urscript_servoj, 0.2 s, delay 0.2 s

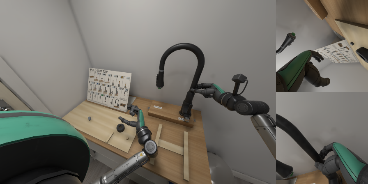R joints 43 19 -31 92 46 -43 65, 631 21 1033, 15 90 -40, 99 -16 2, 19, tips 24 29 124, 24 63 125, 9 62 124, -10 43 56, -22 42 51. L joints -9 14 -28 121 -90 -88 -15, 362 308 949, -7 99 9, -100 -7 -1, 66, tips 15 -7 125, 23 -87 126, 6 -88 126, -10 -40 66, -22 -39 60. Torso joints 269. Base. Head 32 31. Camera 119 48 1338, 67 46 -59, 53 -84 -5
servoj([0.7583, 0.3263, -0.5492, 1.6020, 0.8089, -0.7529, 1.1260]) # right
rq_move(205) # right
set_thumb([0.024, 0.029, 0.124]) # right
set_index([0.024, 0.063, 0.125]) # right
set_middle([0.009, 0.062, 0.124]) # right
set_ring([-0.010, 0.043, 0.056]) # right
set_little([-0.022, 0.042, 0.051]) # right
servoj([-0.1552, 0.2371, -0.4921, 2.1188, -1.5631, -1.5284, -0.2552]) # left
rq_move(80) # left
set_thumb([0.015, -0.007, 0.125]) # left
set_index([0.023, -0.087, 0.126]) # left
set_middle([0.006, -0.088, 0.126]) # left
set_ring([-0.010, -0.040, 0.066]) # left
set_little([-0.022, -0.039, 0.060]) # left
set_torso([0.269])
set_base([0.000, 0.000, 0.0000])
set_head([0.5662, 0.5471])

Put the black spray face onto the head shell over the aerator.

servoj([0.7625, 0.3207, -0.5508, 1.5960, 0.8020, -0.7616, 1.1367]) # right
rq_move(244) # right
set_thumb([0.030, 0.071, 0.101]) # right
set_index([0.020, 0.042, 0.116]) # right
set_middle([0.005, 0.040, 0.112]) # right
set_little([-0.021, 0.042, 0.051]) # right
servoj([-0.2904, 0.2296, -0.3142, 2.2960, -1.1197, -1.5067, -0.0138]) # left
set_thumb([0.015, -0.006, 0.125]) # left
set_little([-0.021, -0.039, 0.059]) # left
set_base([0.000, 0.000, -0.0001])
